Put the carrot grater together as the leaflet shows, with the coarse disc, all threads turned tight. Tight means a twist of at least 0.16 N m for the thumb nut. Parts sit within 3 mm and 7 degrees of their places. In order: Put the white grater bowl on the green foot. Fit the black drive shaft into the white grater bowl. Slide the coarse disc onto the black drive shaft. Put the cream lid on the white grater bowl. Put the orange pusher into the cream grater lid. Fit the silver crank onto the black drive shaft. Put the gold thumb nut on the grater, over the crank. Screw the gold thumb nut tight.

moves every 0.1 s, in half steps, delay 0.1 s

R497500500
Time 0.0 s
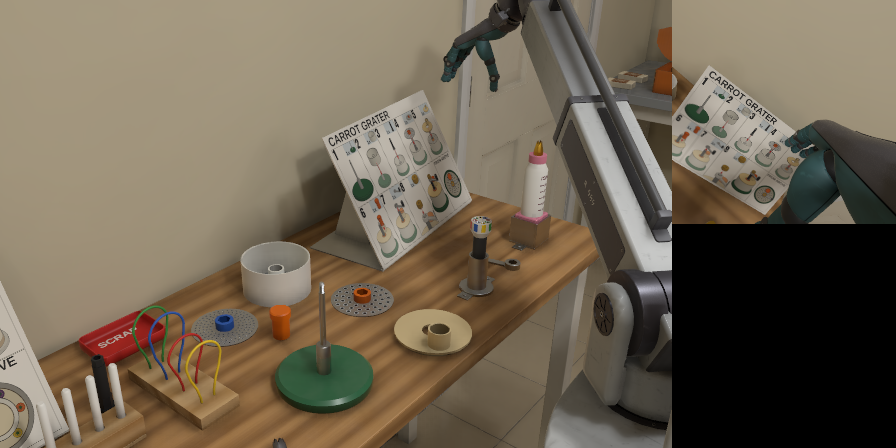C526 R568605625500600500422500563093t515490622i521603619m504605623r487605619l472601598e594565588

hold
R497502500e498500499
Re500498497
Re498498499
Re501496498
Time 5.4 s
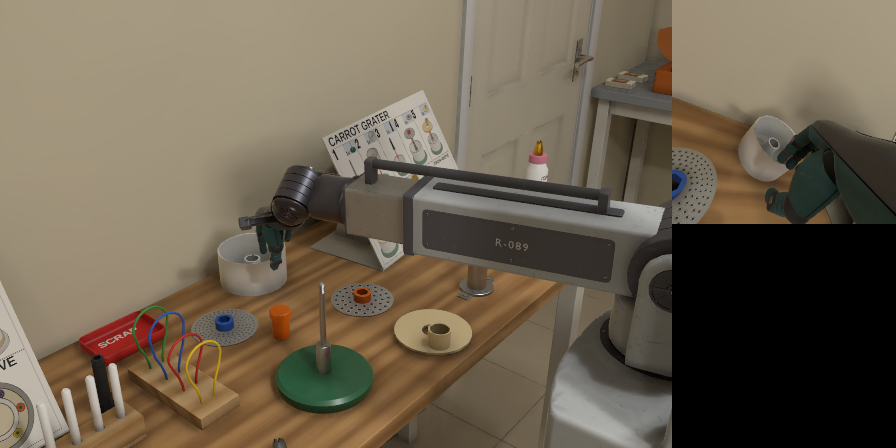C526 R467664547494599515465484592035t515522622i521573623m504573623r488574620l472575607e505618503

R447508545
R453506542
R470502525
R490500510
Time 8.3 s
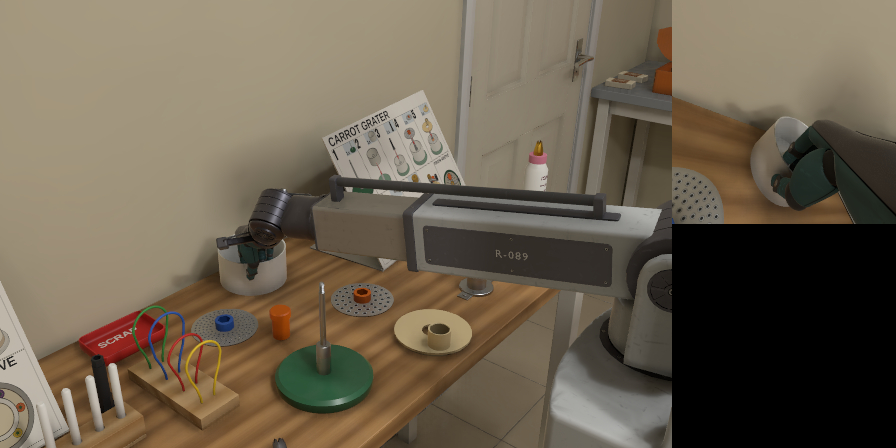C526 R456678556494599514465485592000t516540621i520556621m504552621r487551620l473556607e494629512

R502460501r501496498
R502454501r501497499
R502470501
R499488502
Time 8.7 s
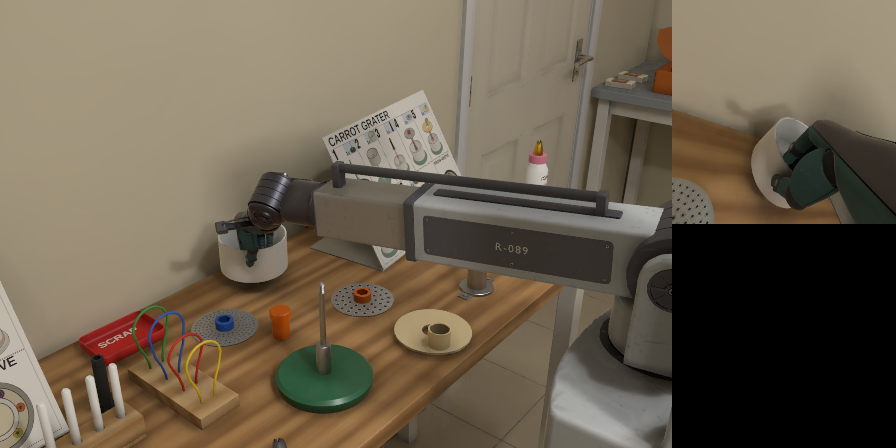C526 R456670556494599514465485592000t516540622i520557621m504552621r488550619l472555607e494623512

hold
hold
R507488488501504498500
R515472468501508498500
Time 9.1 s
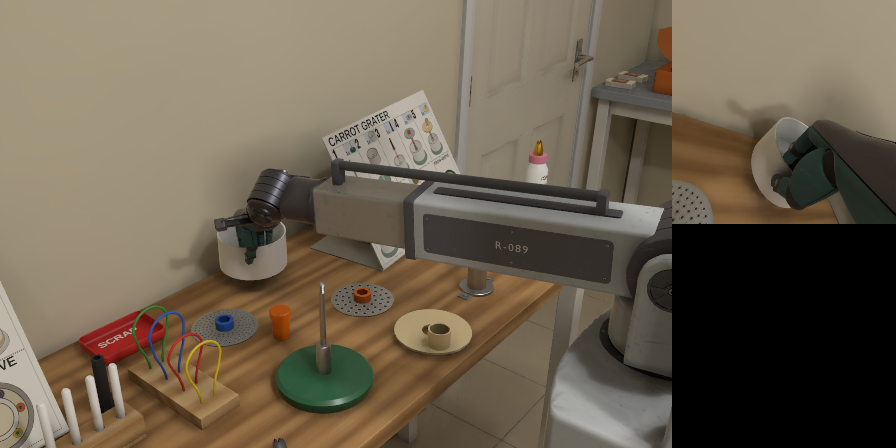C526 R456669556494599514465485592000t516540622i520557621m504552621r488550619l472555607e494622512

R521452443500510500500
R528436425500514500500
R532430416500516500500t500517492r500498499l501498500
R532428413500518500500
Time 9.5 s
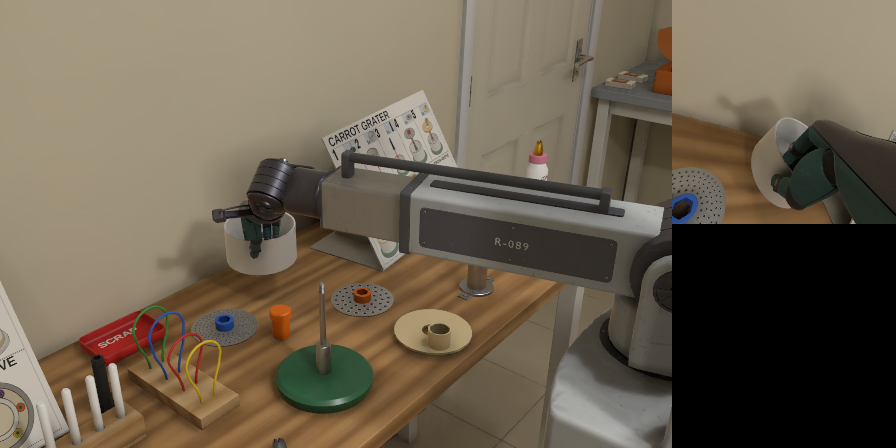C526 R461658542496599515474484595000t516540622i520557621m504552621r488550619l472555607e496614501

R533430415501518498500
R532430413500516497500
R533432412498516499500
R531436411498518499500
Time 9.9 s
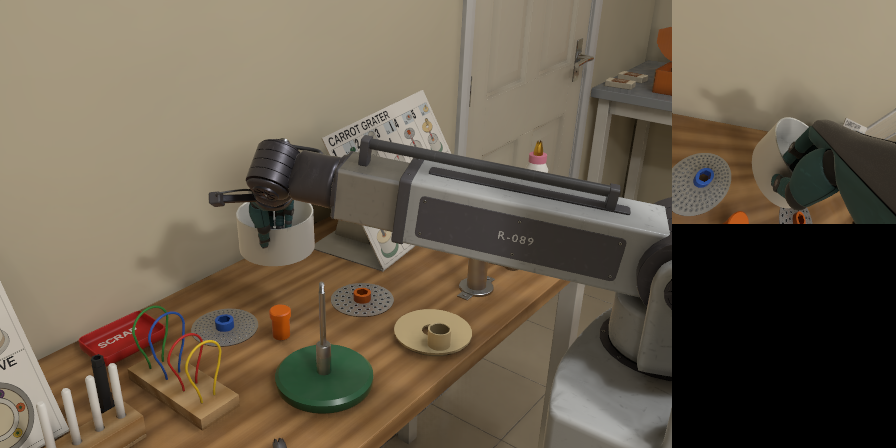C526 R469641520498599516487484598000t516540622i520557622m504552621r488550619l473554607e501598479

R533438409498518499500
R532442406498518499500
R532450403498518499500
R530458399497520498500
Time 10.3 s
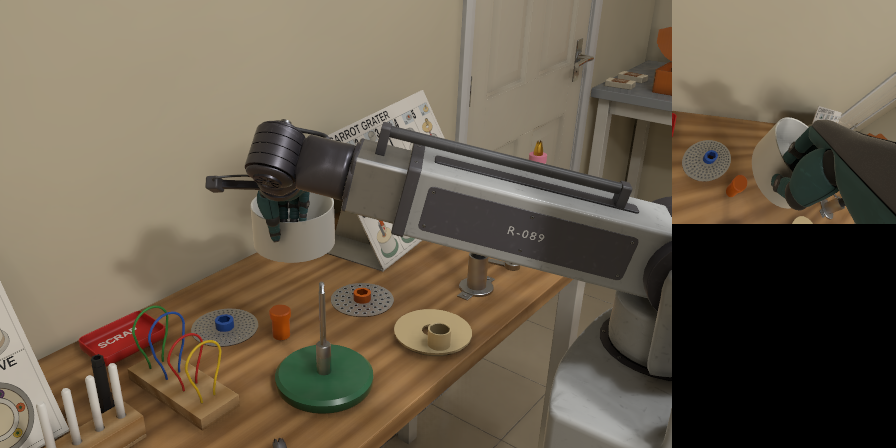C526 R475629502500599516499484599000t516540622i520557622m504552621r488550619l473554607e503591466

R530470396497520498500i500488496r500499500l499500500
R526486401497518500500
R519502426497514500500
R511512453497510500500
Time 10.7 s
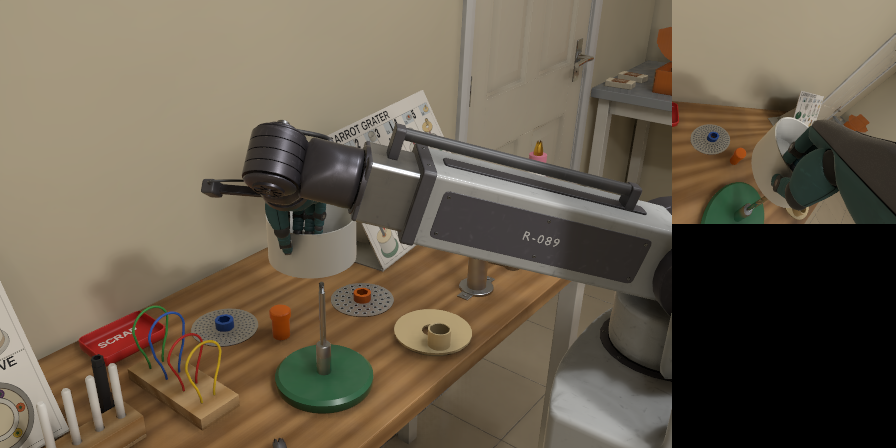C526 R482624480501599515513485598000t516540622i520557622m504552621r487550620l472554607e505585447

R504512478
hold
hold
hold
R501498498
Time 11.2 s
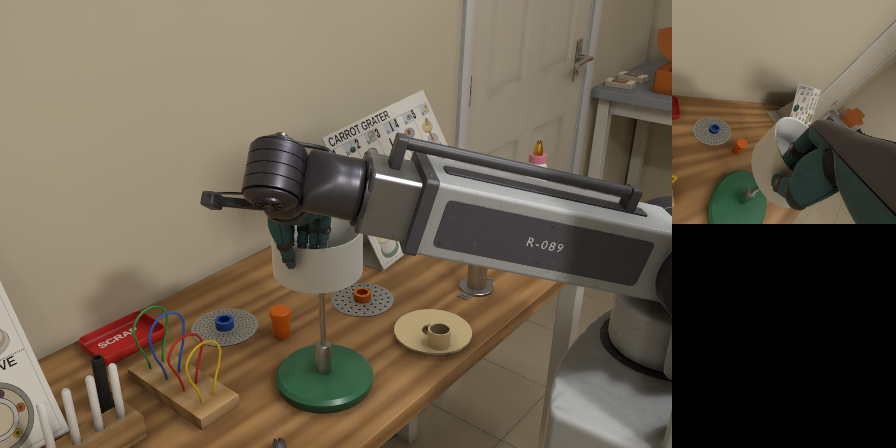C526 R483626475501599513516486598000t516540622i520557622m504552621r487550620l472554607e506586442

R505500494
R505504491
R503510492t499516492l500498500
R502522497
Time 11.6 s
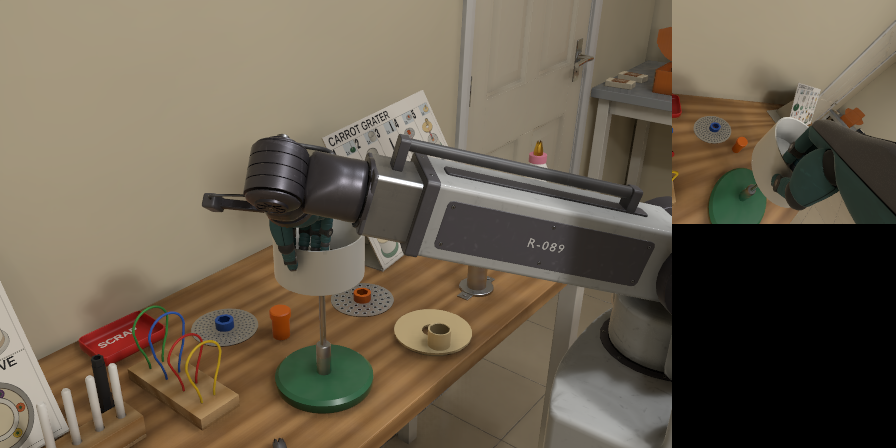C526 R483627473501599513516487598000t516540622i520557622m504552621r487550620l472554607e506587441

R502536501
R499552504
R499564504
R500574503
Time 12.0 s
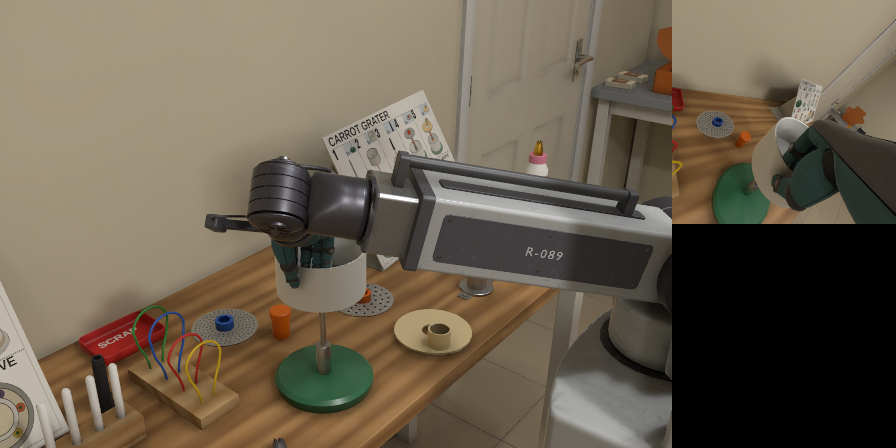C526 R484634473501599513516486598000t515540621i520557621m504552621r487550620l472554607e507593440

R500576503
R500566503
R500552503
R499536504
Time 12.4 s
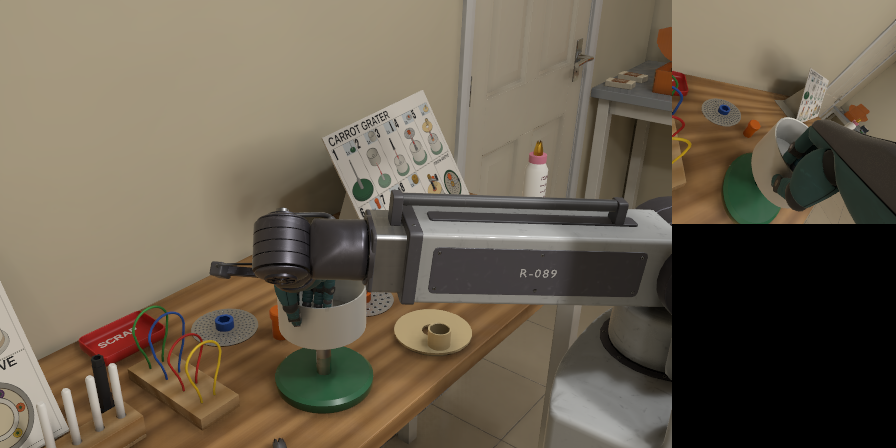C526 R484651473502599514516486598000t515540621i520557621m504552621r487550620l472553607e507606441

R499524504
R500512503
hold
hold
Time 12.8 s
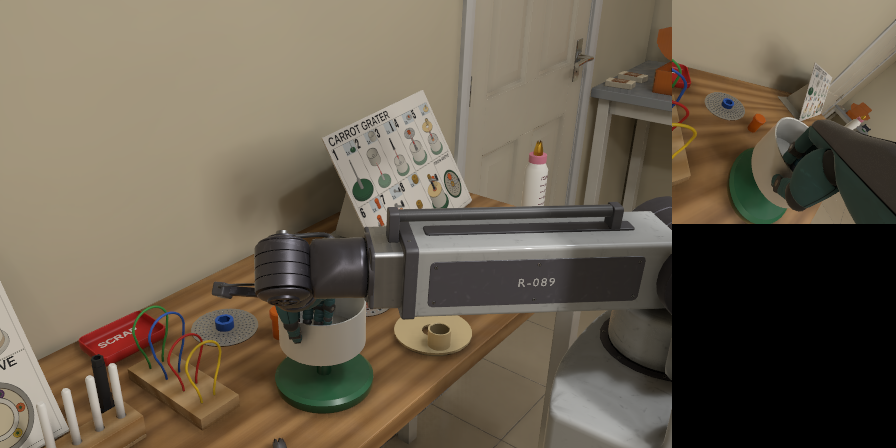C526 R484657473501599513516487598000t515540621i520557621m504552621r487550620l472553607e507611441

hold
R499502504498500499500
R499506504
R498510503
R499514502
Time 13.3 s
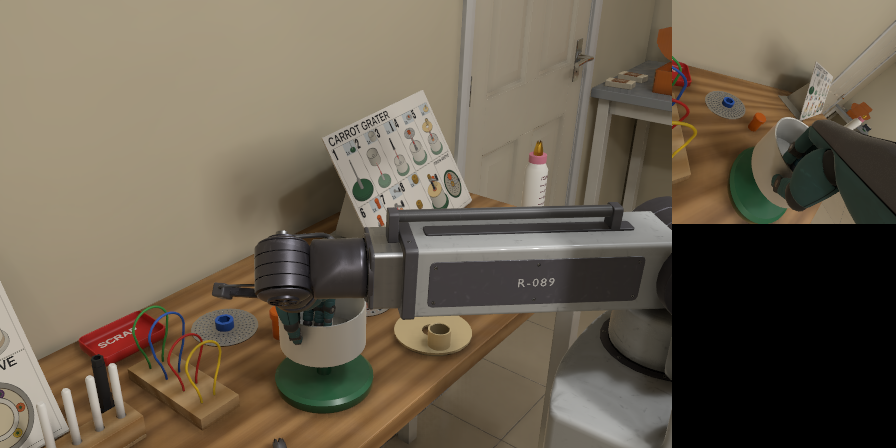C526 R484658473502599513516487598000t515540621i520557621m504552621r487550620l472553607e507612441

R500516503499500502500
R502514504
R500508503
hold
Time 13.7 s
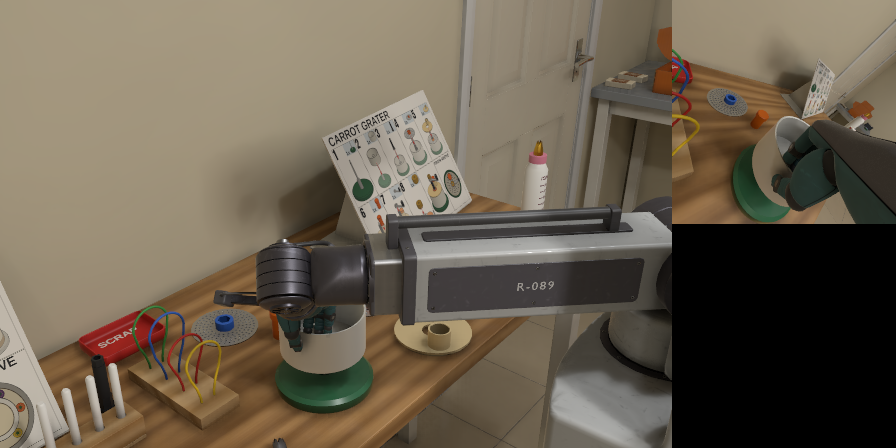C526 R484661473501599512516488598000t515540621i520556621m504552621r487550620l473553607e508614441

hold
hold
R500494503497500500500
R500488503494500501500
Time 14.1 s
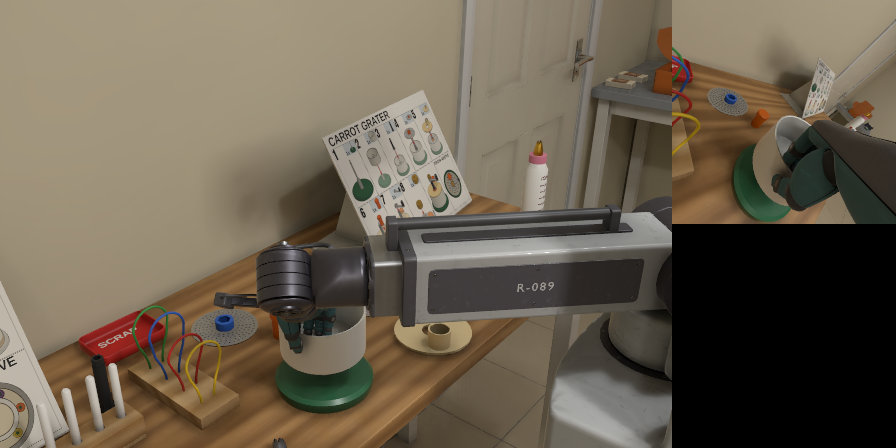C526 R484661473501599512516488598000t515540621i520556621m504552621r487550620l473553607e508614441

R499484504493500499500
R499484504494500501500
hold
hold
